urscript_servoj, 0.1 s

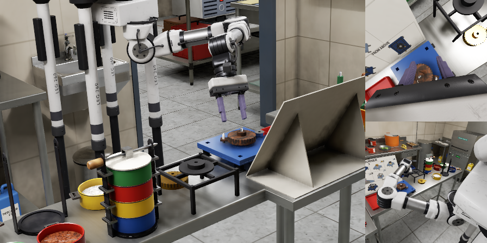R joints -39 99 85 104 97 67 -36, 811 -180 149, 42 -29 -86, -55 -84 1, 52. Torso joints 679. Camera 1888 -1534 760, -65 68 -34, 74 67 -5
servoj([-0.6821, 1.7270, 1.4809, 1.8161, 1.6868, 1.1703, -0.6208])
rq_move(135)
set_torso([0.679])

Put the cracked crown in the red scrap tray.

servoj([-0.7898, 1.7133, 1.4756, 1.8789, 1.6705, 1.1683, -0.5804])
rq_move(141)
